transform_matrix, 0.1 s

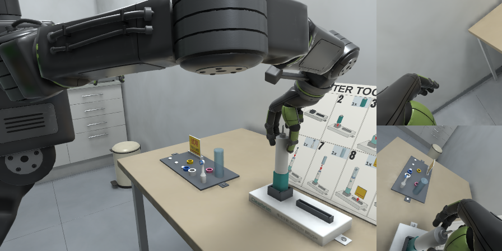R 500 -336 158, 0 1 -100, 28 96 1, 35, tips 15 21 124, 25 71 126, 6 69 125, -10 42 57, -22 41 51. L 355 469 253, 0 0 -100, -100 0 0, 96, tips 15 12 123, 21 -106 124, 4 -106 125, -13 -107 122, -28 -104 102. Base. Camera 17 -721 379, 50 82 -28, 84 -53 -5
right matrix: -0.959 0.283 0.002 0.500 0.283 0.959 0.007 -0.336 0.000 0.007 -1.000 0.158; gripper: 0.035; thumb: 0.015 0.021 0.124; index: 0.025 0.071 0.126; middle: 0.006 0.069 0.125; ring: -0.010 0.042 0.057; little: -0.022 0.041 0.051
left matrix: 0.000 -1.000 -0.001 0.355 -1.000 0.000 0.000 0.469 0.000 0.001 -1.000 0.253; gripper: 0.096; thumb: 0.015 0.012 0.123; index: 0.021 -0.106 0.124; middle: 0.004 -0.106 0.125; ring: -0.013 -0.107 0.122; little: -0.028 -0.104 0.102
base: 0.000 0.000 0.000

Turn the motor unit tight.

right matrix: -0.996 -0.084 0.003 0.500 -0.084 0.996 0.005 -0.335 -0.004 0.004 -1.000 0.157; gripper: 0.040; thumb: 0.015 0.020 0.124; index: 0.024 0.074 0.125; middle: 0.006 0.074 0.125; ring: -0.010 0.042 0.061; little: -0.021 0.039 0.056
left matrix: 0.000 -1.000 -0.002 0.355 -1.000 0.000 -0.002 0.469 0.002 0.002 -1.000 0.252
